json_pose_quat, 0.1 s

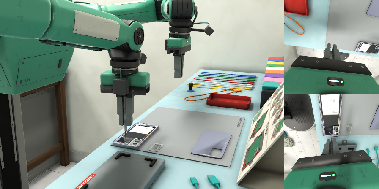R 483 -123 71, 0 0 -100, 99 16 0, 8. L 521 198 131, -1 0 -100, -1 -100 0, 8. Base. Camera 807 -786 337, -38 89 -26, 92 39 0
{"right": {"position": [0.483, -0.123, 0.071], "rotation": [0.000, 0.647, 0.762, 0.000], "gripper": 0.008}, "left": {"position": [0.521, 0.198, 0.131], "rotation": [0.001, -1.000, 0.006, 0.003], "gripper": 0.008}, "base": [0.000, 0.000, 0.000]}

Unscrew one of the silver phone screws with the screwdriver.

{"right": {"position": [0.484, -0.123, 0.068], "gripper": 0.000}, "left": {"gripper": 0.009}}
